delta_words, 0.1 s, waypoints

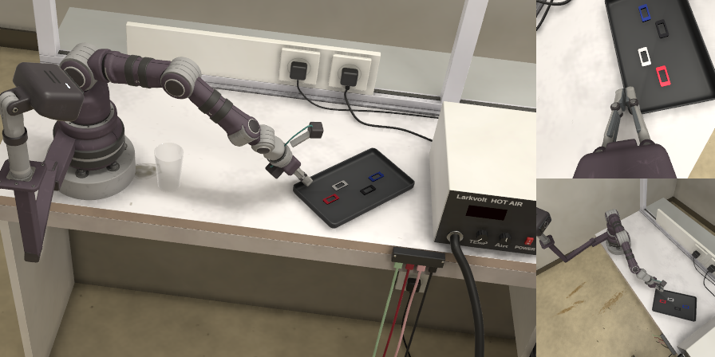R 158 1178 1265, 48 80 36, 60 0 -80, 2. Camera 1962, 5 68 73, 100 -7 0

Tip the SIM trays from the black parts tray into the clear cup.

R left 23 up 17 near 2 close 2
